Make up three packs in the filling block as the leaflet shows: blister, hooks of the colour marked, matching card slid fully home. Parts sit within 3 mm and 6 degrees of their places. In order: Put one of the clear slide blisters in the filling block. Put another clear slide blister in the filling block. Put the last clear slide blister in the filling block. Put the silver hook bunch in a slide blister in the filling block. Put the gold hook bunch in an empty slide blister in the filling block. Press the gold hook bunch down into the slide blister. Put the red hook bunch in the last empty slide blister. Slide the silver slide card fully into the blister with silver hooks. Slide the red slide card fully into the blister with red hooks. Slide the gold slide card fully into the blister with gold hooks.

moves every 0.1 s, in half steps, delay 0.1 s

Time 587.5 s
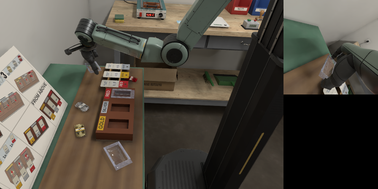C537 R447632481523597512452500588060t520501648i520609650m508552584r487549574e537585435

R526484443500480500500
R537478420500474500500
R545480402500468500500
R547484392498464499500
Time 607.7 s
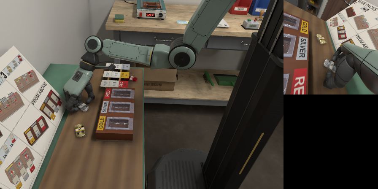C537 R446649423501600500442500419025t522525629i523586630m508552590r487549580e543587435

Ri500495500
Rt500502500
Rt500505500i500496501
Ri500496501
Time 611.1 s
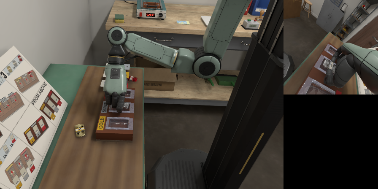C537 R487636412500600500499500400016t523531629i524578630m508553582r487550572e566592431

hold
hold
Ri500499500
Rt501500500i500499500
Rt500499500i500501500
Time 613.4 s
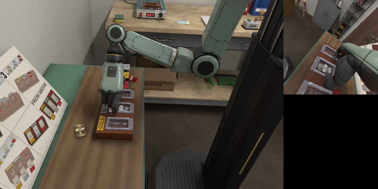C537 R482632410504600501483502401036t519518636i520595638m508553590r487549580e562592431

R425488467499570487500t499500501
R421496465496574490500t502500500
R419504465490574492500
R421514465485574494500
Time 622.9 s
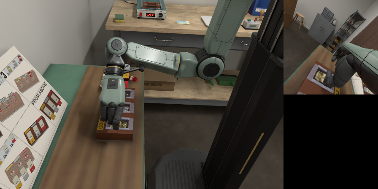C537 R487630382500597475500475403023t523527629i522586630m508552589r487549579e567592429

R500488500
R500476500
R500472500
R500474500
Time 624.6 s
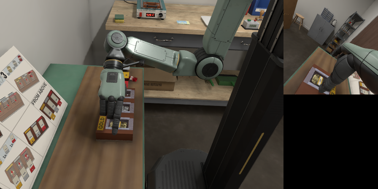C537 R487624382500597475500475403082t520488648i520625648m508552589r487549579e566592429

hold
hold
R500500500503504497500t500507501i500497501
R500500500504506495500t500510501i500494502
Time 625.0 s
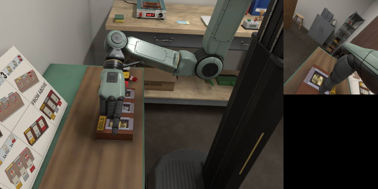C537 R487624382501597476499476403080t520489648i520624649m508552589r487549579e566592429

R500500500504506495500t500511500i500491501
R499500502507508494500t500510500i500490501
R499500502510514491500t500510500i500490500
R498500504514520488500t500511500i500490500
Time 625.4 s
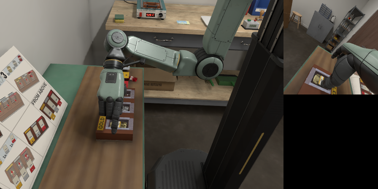C537 R487624383504598481490482402060t520503649i520612650m508552589r487549579e566592429

R498502504514522486500t500511500i500490500
R497502501514524486500t500511500i500490500
R497502503516526487500t500511500i500490500
R498502504517528490500t500510500i500490500
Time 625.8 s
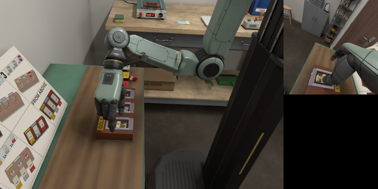C537 R487624384512599491471495404039t520517649i520599650m508552589r487549579e566592428

R498502504517530490500t500509500i500489500
R500502504515530489500t500509500i500489500
R500502506515532491500t500509500i501489500
R498502506516534493500t500509500i501489500
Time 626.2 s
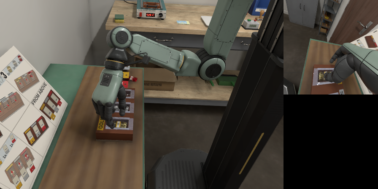C537 R487625385519598500449510414021t519528649i520585650m508552589r487549579e568592428

R498502504515534495500t500510500
R500504504512532496500t500503500i500493500
R500502506511532500500t500503500i500495500
R500502506510534502500i500497499
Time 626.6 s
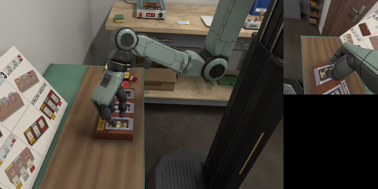C537 R487626386523597504432519429010t520536649i521576651m508552589r487549579e570593427

R501502507510536502500t500505499i501495499m500500497r500500498
R501504507509534504500t500502500i500499500m500500501r500500501
R500502506508534508500t500502500i500498500m499500500r500499500
R501502507505534509500i500502500m500500502r500500501
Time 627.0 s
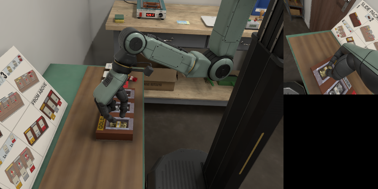C537 R486626388521598504413521455005t520539649i521573650m508552589r487548580e576593429

R503502508504534510500i500501500
R503504508504534510500
R501502507502532512500
R501502507501528513500
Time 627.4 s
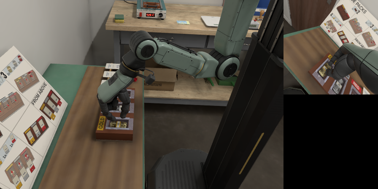C537 R487627390514599502403514480005t520539649i521574650m508552590r487548580e582593431

R501502507501526513500
R504504506500526511500
R503502503501520509500
R501502503500512506500
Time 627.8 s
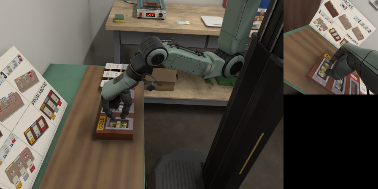C537 R487627391506600500400506498005t520539649i521574650m508552590r487548580e587592434

R501500503500508506500
R501500503500508506500
hold
hold
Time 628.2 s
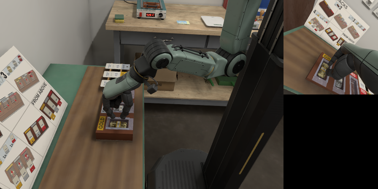C537 R487627391502600500400502504005t520539649i521574650m508552590r487548580e589592436

hold
R500508500
R501514498
R501520498
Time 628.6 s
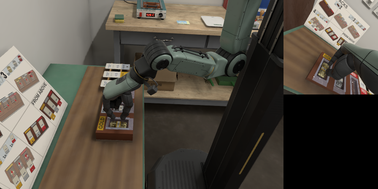C537 R487629391502600500400502503005t520539649i521574650m508552590r487548580e589592436

R503522499
R503518499
R500510500
hold
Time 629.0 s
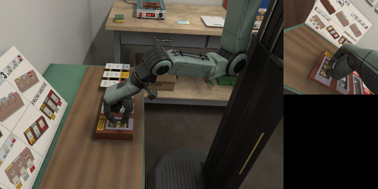C537 R487633391502600500400502503005t520539649i521573650m508552590r487548580e590592436

R500502500
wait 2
R500502500501500503500
R502504501500500504500
Ri500502501
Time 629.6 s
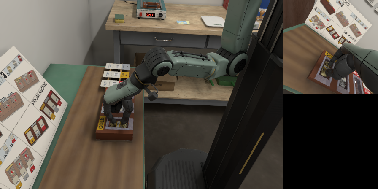C537 R487633391500600500400500503004t520539649i521573650m508552590r487548580e591592437

Rt500499500i499502501
hold
hold
R500504500501502503500
R502506501
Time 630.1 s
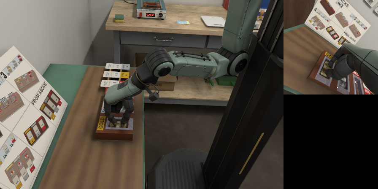C537 R487633391499600500400499504005t520538649i521573650m508552590r487548580e591592437

R502506501501500503500
R502506501501500503500
hold
R500508500i500501499
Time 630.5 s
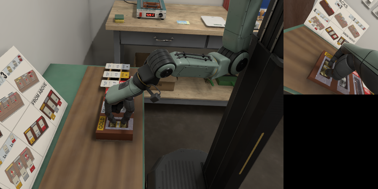C537 R487633391497600500400497504005t520539648i521574651m508552590r487548580e592591438

hold
hold
Ri500499500
R500506500501500498500
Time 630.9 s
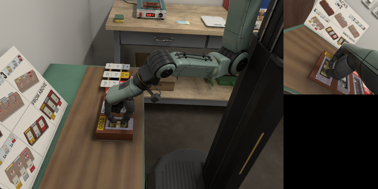C537 R487633391497600500400497504005t520539648i521575650m508552590r487548580e592591438

R502506501501498498500t500499501
hold
R504506502502498501500
R506506502t499497501
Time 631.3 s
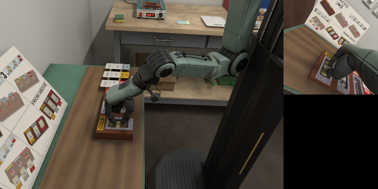C537 R488633391498600500400498503004t520540649i521574650m508552590r487548580e592592438

R504506502500498500500
R502506501t499495501
R502506501t499495501
Rt499494501
R502500501
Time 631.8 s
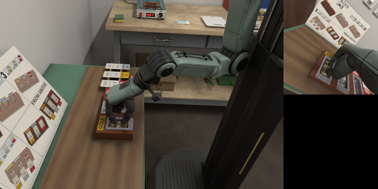C537 R488633391498600500400498502003t520541648i521574650m508552590r487548580e592591438

R502492501t499493501
R498478499
R496468498t500501499
R498478499t501503499
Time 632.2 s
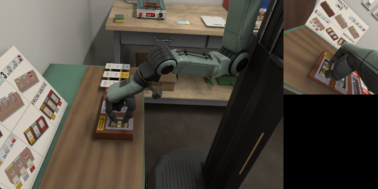C537 R488629391498600500400498502009t519535649i521574650m508552590r487548580e592592438

R500492500500502500500t501504499
Rt500502500
hold
Ri500501500
Rt500495501i500507501
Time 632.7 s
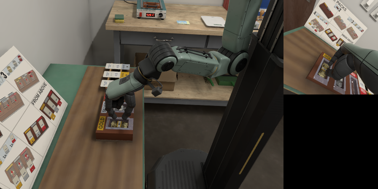C537 R488628391498600500400498503006t519538649i521574650m508552590r487548580e591592438

Rt500483503i499517503
Rt500465502i498540501
Rt501460499i499542497
Rt501470497
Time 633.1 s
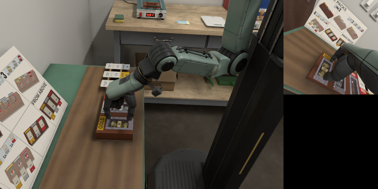C537 R488628391498600500400498503056t519506651i519612652m508552590r487548580e591592438

Ri501513497
Rt499490498i500505499
Ri500501500
hold
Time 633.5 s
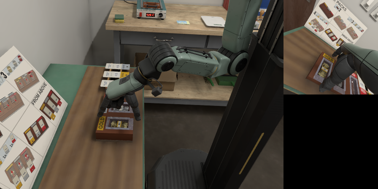C537 R488628391498600500400498503082t519488648i520625648m508552590r487548580e591592438

R500498500t500499500
R500492500
R500486500i500501500
R500478500
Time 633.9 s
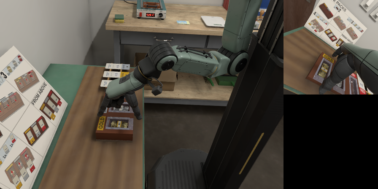C537 R488626391498600500400498503082t519487647i520624649m508552590r487548580e591592437

R500472500
R498474499
R500482500
R500490500
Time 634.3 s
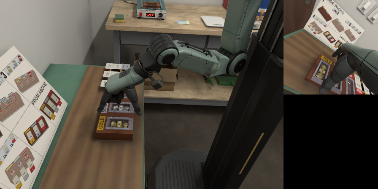C537 R488621391498600500400498503082t519487647i520624649m508552590r487548580e590592437

hold
hold
hold
B498500500
B491500500
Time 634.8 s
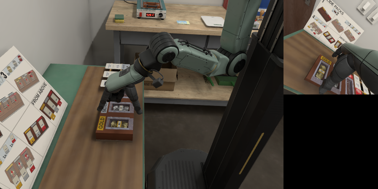C537 R488620391498600500400498503082t519487647i520624649m508552590r487548580e590592436

B480500500
B470500500
B462500500
B455500500
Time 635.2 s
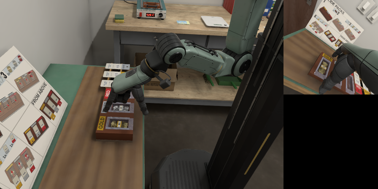C537 R498620391498600500400498503082t519487647i520624649m508552590r487548580e602592436

B448500499
B444500499
B443500500
B443500500
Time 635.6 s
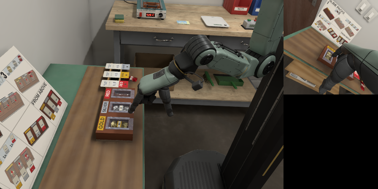C537 R521620390498600500400498503082t519487647i520624649m508552590r487548580e626592435

B444500500
B447500500
B453500500
B460500499
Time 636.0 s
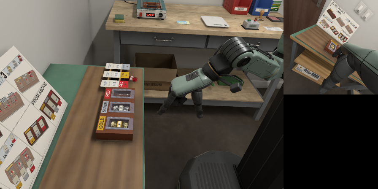C537 R546620389498600500400498503082t519487647i520624649m508552590r487548580e649592435

B469500499
B479500500
B489500500
hold
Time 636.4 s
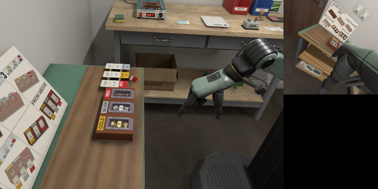C537 R558620389497600500400497503082t519487647i520623649m508552590r487548580e660592434

hold
hold
hold
hold
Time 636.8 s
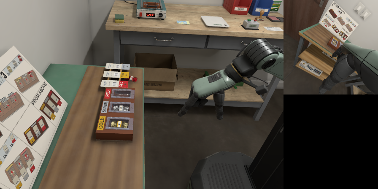C537 R558620389498600500400498503082t519487647i520623649m508552590r487548580e659592434

R493502512498508499500t500505501i499496501
R479506530498516499500t500509501i499493501
R464510555496530498500t500511501i500491501
R451512577492544499500t500510500i500492499
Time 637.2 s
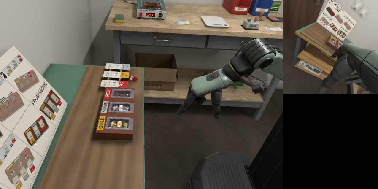C537 R555621394498600499401499512072t519492648i519615651m508552590r487548580e658592432

R440514592491552501500t500506500
R436516601493556501500t500504499
R434516607493560501500t500503498i500498499
R432516606495560502500t500507500i500494500
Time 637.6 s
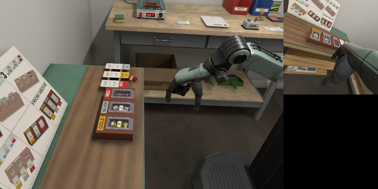C537 R542625414497600492413502550060t519502649i519609650m508552590r487548580e649593427

R433516604497558503500t500508499i500490495
R435516605498558506500t500509495i500489490
R435516605499560508500t500510488i500495494
R436516603499560508500t500503495i501497494
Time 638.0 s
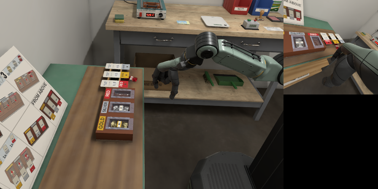C537 R526628437491599489444504583042t520513646i519596643m508552590r487548580e634592426

R434516603501558509500
R434518603502558510500t500501497
R435518599504556510500t501505496i500499502m500500499r500500499
R440516594504554510500t500502497i500500499m499500500r500500501
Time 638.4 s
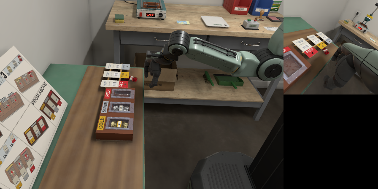C537 R512633460481598495484502599038t520516640i520594639m508552590r487548580e614587429

R447518580505546509500t500500499r500500501
R456522564503536508500t500499499i500501498
R471520540502522505500
R484516517503510503500m501500500r500500499
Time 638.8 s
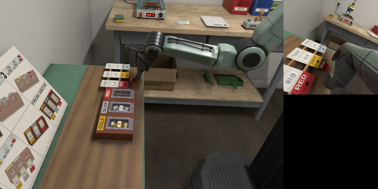C537 R500637477475597503516501599036t520518637i520594638m507552590r487549580e599581433

R494508504504504502500
hold
hold
hold
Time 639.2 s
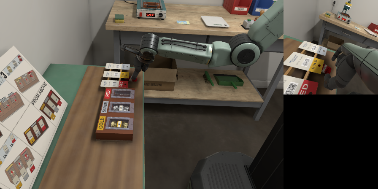C537 R499639478475597505518500598037t520518637i520595638m508552590r487548579e597580433

R494518500500504500500t500501498i500499498
R489536500500506500500t501505492i501495492
R487540499
R489536500t501504494i501496495
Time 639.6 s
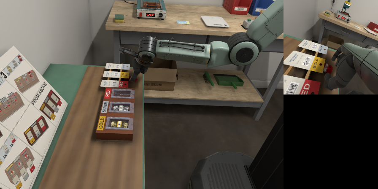C537 R498644478475597506521500598031t521521632i521591633m508552590r487548579e594578434

R493526501t501503498i501496499
R497516501t501503499i501495500
Ri501495500
R500502500t500502500i500495500
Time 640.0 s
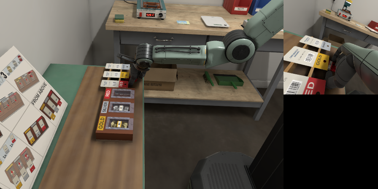C537 R496649478475597506521500598025t522525628i523585630m508552590r487548579e592576434

Rt500504500i500495500
Rt500504500i500496500
Rt500504500i500495500
Rt500504500i500495500
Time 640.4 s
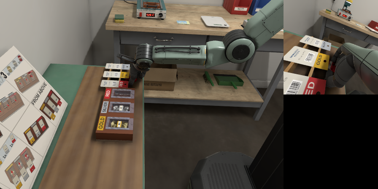C537 R496649478475597506521500598018t522529628i523580630m508552590r487548579e592576434

hold
Rt500501500i500499499m500500499
R504500502i500499499m500500497r500500497
R511496500m500499496r500500496
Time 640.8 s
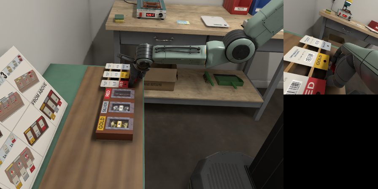C537 R497649479475597506521500598016t522530628i523578630m508552589r487549579e592577434

R522494500t500502499i501497499m500500496
R532492500m500500496r500500497
R528480501r500501497
R520466499t500501500m500501498
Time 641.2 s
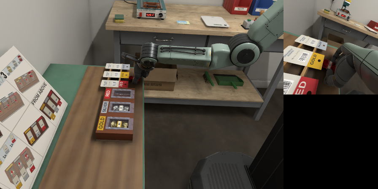C537 R502646479475597506521500598015t522531628i524578630m508552583r487549574e599581433

R506458500
R500462500i500497499m500500499
R500478500m500500499
R500494500
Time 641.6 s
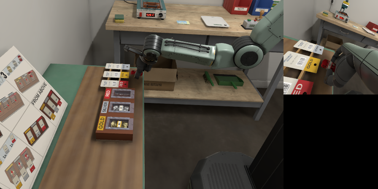C537 R503639479475597506521500598015t522531629i523578630m508553582r487550573e601582433

R500498500
hold
R499500497
R495498487
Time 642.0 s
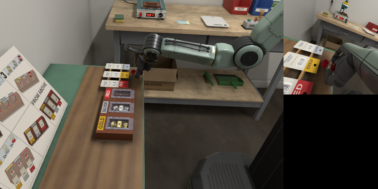C537 R503639478475597506521500598016t522531629i523578630m508553582r487550573e601582433

R489492469500496500500
R481484442500492500500
R472480417500488500500
R465476401500486500500
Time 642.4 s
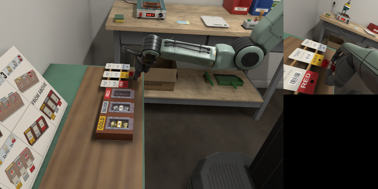C537 R499636466474597504515500599016t522531629i523578630m508553582r487550573e599581429

R462474393498484499500
R463478391498484499500
R466484399498484499500
R473494419500488500500
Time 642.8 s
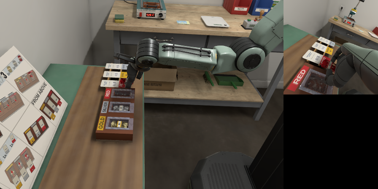C537 R491631443474597501504500600016t522531629i523578630m508553582r487550573e594578421

R482508445500492500500
R490518472497496501500
R498524490497498501500
R500518500
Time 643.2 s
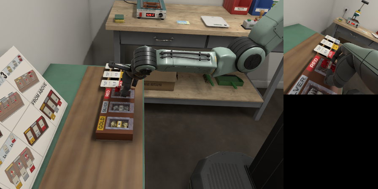C537 R488634435474597500500500600016t522531629i523578630m508553582r487550573e592576418

R500510500
R500504500
hold
hold
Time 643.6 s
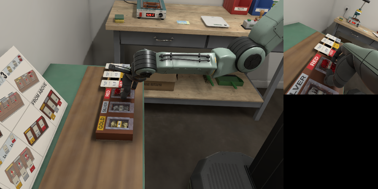C537 R488636435474597500500500600016t522531629i523578630m508553582r487550573e592576418

Ri500499500
Rt500499500i500499500
R500500500i500501500
Rt500499500
